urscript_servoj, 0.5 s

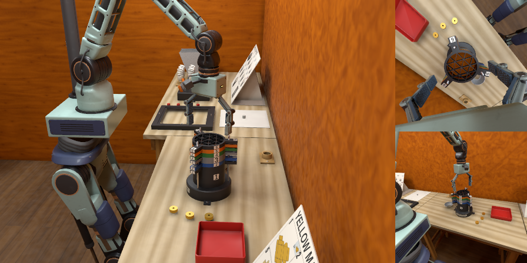R joints 20 21 0 110 0 49 103, 450 -151 232, 0 0 -100, -85 53 0, 138. Torso joints 418. Base. Camera 505 -1315 718, -7 92 -39, 100 7 -1
servoj([0.3508, 0.3660, 0.0070, 1.9236, -0.0063, 0.8527, 1.7919])
rq_move(0)
set_torso([0.418])
set_base([0.000, 0.000, 0.0000])

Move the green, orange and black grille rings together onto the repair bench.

servoj([0.3395, 0.3862, 0.0006, 1.9336, -0.0045, 0.8249, 1.8283])
